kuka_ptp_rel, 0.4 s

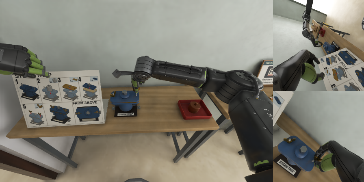R joints 89 22 -86 97 55 -80 70, 541 -12 162, 0 0 -100, 99 12 -1, 9, tips 15 34 124, 24 56 125, 6 60 125, -10 43 56, -22 42 51. L joints 54 65 -4 109 105 -95 -61, 423 326 345, 58 1 -81, -1 100 0, 20, tips 15 -22 125, 15 -71 125, 7 -44 74, -10 -40 66, -22 -39 59. Torso joints 405. Base. Head -2 43. Camera 106 1 559, 73 -3 -68, -4 -100 0

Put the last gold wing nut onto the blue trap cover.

R: PTP_REL {A1 -0.28, A2 -0.41, A3 -0.20, A4 -0.47, A5 -0.26, A6 0.10, A7 0.06}
R: GRIP(0.0)
R: SET_thumb({thumb_x 0.0, thumb_y -1.0, thumb_z 0.5})
R: SET_index({index_x 0.1, index_y 1.3, index_z 0.5})
L: PTP_REL {A1 -0.22, A2 0.09, A3 0.19, A4 -0.09, A5 0.08, A6 0.02, A7 -0.17}
L: GRIP(19.7)
